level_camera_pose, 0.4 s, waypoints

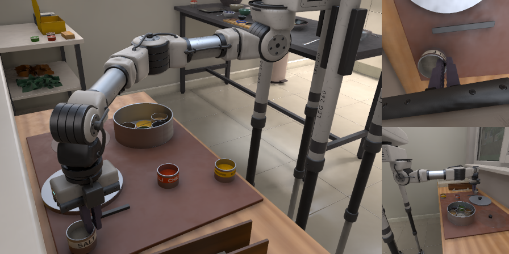R -187 483 488, 0 100 0, 80 0 60, 7. Base. Camera 534, 1 48 88, 100 -1 0
R453621372500600500580500560007 B500500500

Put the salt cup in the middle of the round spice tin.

R453619372500600500580500560000
